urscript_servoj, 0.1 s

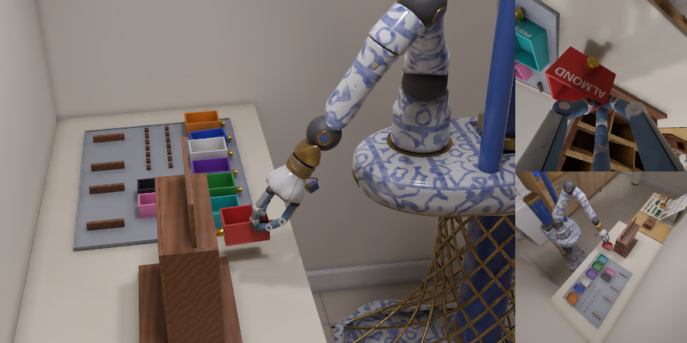R joints -72 36 -39 124 -123 1 75, 489 242 912, 57 2 -82, -4 100 0, 0, tips 0 -10 146, 5 4 146, -5 4 146. Torso joints 558. Base. Camera 634 1663 1871, -9 -86 -50, -99 12 -3
servoj([-1.2644, 0.6259, -0.6763, 2.1725, -2.1408, 0.0201, 1.3080])
rq_move(255)
set_thumb([0.000, -0.010, 0.146])
set_index([0.005, 0.004, 0.146])
set_middle([-0.005, 0.004, 0.146])
set_torso([0.558])
set_base([0.000, 0.000, 0.0000])

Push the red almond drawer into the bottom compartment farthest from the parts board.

servoj([-1.6317, 0.8471, -0.9810, 2.0899, -2.0334, -0.2094, 1.4643])
rq_move(215)
set_thumb([0.000, 0.013, 0.132])
set_index([-0.019, -0.011, 0.124])
set_middle([0.020, -0.012, 0.124])
